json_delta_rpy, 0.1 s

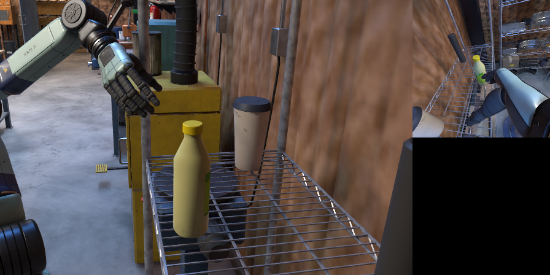R 330 31 209, 72 -10 -69, -17 -98 -5, 96, tips 15 -12 123, 21 106 124, 4 106 125, -13 107 122, -28 104 102. Camera 265 -751 404, 21 92 -34, 98 -21 3

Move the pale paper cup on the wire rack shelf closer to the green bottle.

{"arm": {"position": {"x": 10.8, "y": -0.4, "z": -5.8}, "rotation": {"roll": 0.0, "pitch": -1.3, "yaw": 3.5}}}
